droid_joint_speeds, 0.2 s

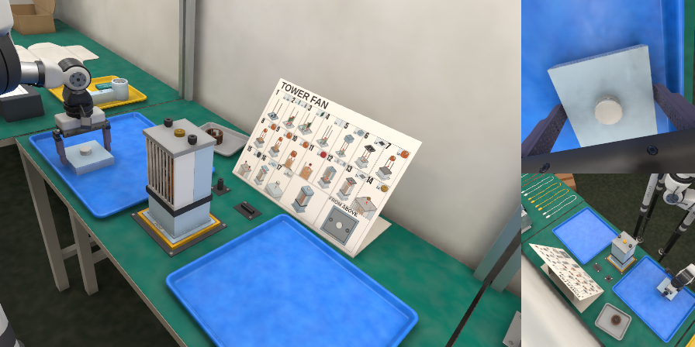R joints -100 76 108 116 111 81 83, 559 258 28, 0 0 -100, -97 22 0, 110. Torso joints 687. Base. Camera 36 -550 607, 74 38 -56, 52 -84 13

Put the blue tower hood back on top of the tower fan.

[0.01, -0.04, 0.07, -0.05, 0.06, -0.06, 0.01, 0.00, 0.000, 0.000, 0.000, 0.00]
